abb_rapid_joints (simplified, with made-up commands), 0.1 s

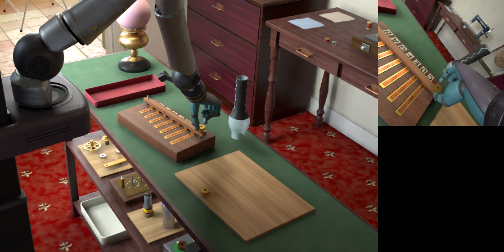R joints 20 55 15 109 -31 -16 -3, 546 5 95, -1 0 -100, 93 36 0, 17, tips 15 25 124, 15 69 125, 6 43 74, -10 40 66, -21 39 59. Torso joints 814. Base. Camera -311 -1161 940, 49 71 -51, 83 -56 2
MoveAbsJ [20.3,55.1,15.3,108.8,-31.3,-15.8,-3.2], v10, fine, tool0;
g_MoveTo 16.7;
Set_thumb [15.1,24.7,124.1];
Set_index [15.3,69.3,125.2];
Set_middle [6.2,43.4,73.7];
Set_ring [-9.6,39.8,65.9];
Set_little [-21.1,39.1,59.4];
Set_torso [814.3];
Set_base [0.0,0.0,0.0];

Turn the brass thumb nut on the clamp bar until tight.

MoveAbsJ [19.3,56.6,13.9,108.3,-30.6,-17.6,-3.9], v80, fine, tool0;
g_MoveTo 16.5;
Set_thumb [14.9,24.6,124.1];
Set_index [14.9,68.3,125.1];
Set_middle [6.1,43.5,73.9];
Set_ring [-9.7,39.8,65.8];
Set_little [-20.9,39.0,59.5];
Set_base [-0.1,0.1,0.0];
